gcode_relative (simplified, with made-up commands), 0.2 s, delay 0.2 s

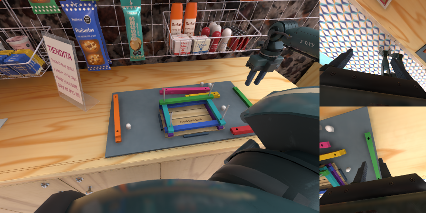R 289 -669 112, 0 0 -100, -41 -91 0, 34. L 420 419 337, 0 0 -100, 0 -100 0, 110. Base. Head -34 46. Camera 97 -45 475, 58 -39 -71, -56 -83 0

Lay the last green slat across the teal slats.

T1 G91 G1 X-4.8 Y3.1 Z-32.5 A0.1 B-0.3 C0.0 S33.8
